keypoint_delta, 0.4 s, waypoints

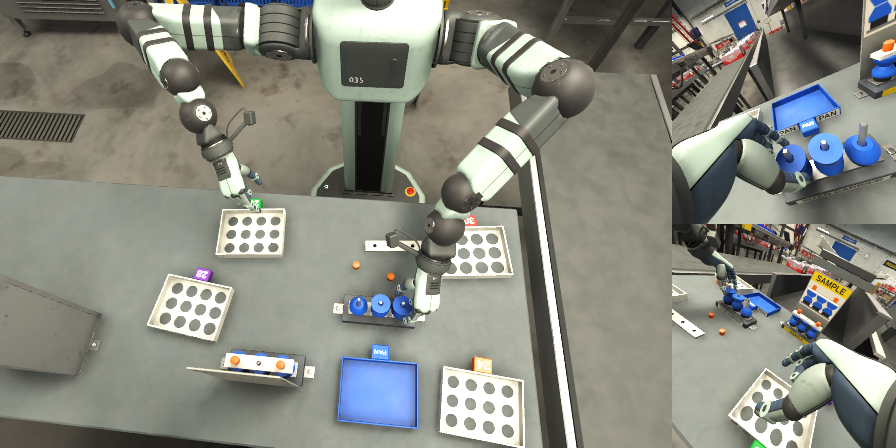R -203 742 430, 42 91 2, 5 0 -100, 39, tips 12 4 104, 12 74 105, 5 36 62, -9 33 56. L 102 811 199, -41 91 -6, -17 -2 99, 28, tips 12 -10 105, 13 -63 106, 5 -37 56, -8 -35 49. Base. Camera 1771, -4 90 43, 100 4 0

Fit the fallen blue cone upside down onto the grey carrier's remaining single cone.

R500500500500500496500500505t500501500i500499500m500500499r500500499 L506447530497500510501499487t500506500i500489500m500500507r500501505 B500500500
